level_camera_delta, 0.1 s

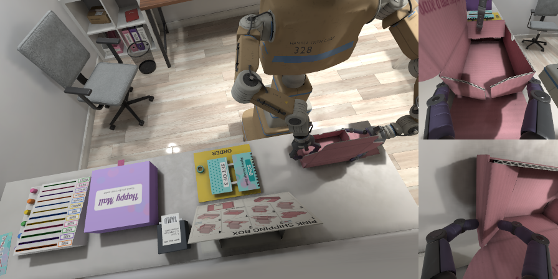R 338 922 346, 33 92 -22, 93 -29 21, 30, tips 0 -24 130, 0 23 131. L 533 937 401, -88 47 -12, -13 0 99, 126, tips 0 75 146, 0 -76 146. Base. Camera 1767, -11 89 44, 99 12 0

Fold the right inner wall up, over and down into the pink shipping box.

R500512499500502510499t500500500i500499500 L500500500500500500492t500492502i500513504 B500500500
